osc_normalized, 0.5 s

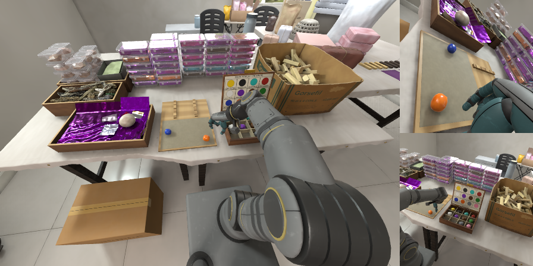R 378 23 77, 0 0 -100, 72 70 0, 25, tips 12 13 105, 13 65 105, 5 36 62. Base. Camera 14 148 525, 62 -9 -78, -14 -99 0

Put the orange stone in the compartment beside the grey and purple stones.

[0.000, 0.114, -0.113, 0.000, 0.000, 0.000, 0.39, 0.000, 0.000, 0.000, 0.000, 0.000, 0.000, 0.000, 0.000, 0.000, 0.000, 0.000, 0.000]
